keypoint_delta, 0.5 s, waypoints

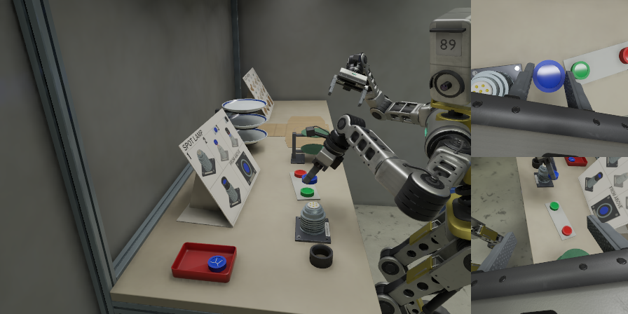R 411 311 1279, -42 54 -73, -90 -35 26, 110. L 211 476 943, -46 85 26, 49 -1 87, 47. Base. Camera 602, -2 39 92, 100 5 0

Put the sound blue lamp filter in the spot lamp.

R500500500500500500500500500 L492502401487501484504501497 B500500500
